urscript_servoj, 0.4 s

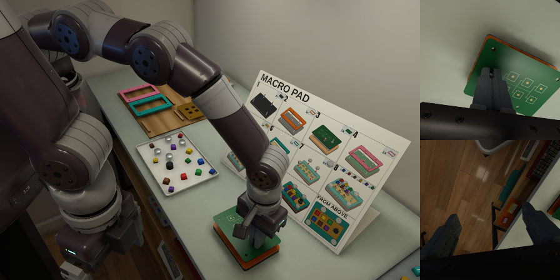R joints 0 11 18 130 0 21 17, 327 -190 241, -1 0 -100, 30 95 0, 94. L joints -21 74 8 55 -1 43 73, 551 6 56, 0 1 -100, -79 62 1, 5. Torso joints 864. Base. Camera 501 -426 683, -10 77 -63, 99 12 -1
servoj([0.0019, 0.1879, 0.3166, 2.2699, 0.0017, 0.3749, 0.3006]) # right
rq_move(0) # right
servoj([-0.3592, 1.2987, 0.1349, 0.9678, -0.0123, 0.7442, 1.2761]) # left
rq_move(243) # left
set_torso([0.864])
set_base([0.000, 0.000, 0.0000])

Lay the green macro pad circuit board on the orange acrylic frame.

servoj([0.0027, 0.1882, 0.3166, 2.2697, 0.0028, 0.3748, 0.2989]) # right
servoj([-0.3616, 1.3161, 0.1371, 0.9563, -0.0176, 0.7301, 1.2836]) # left
rq_move(255) # left
set_base([0.000, 0.000, 0.0001])
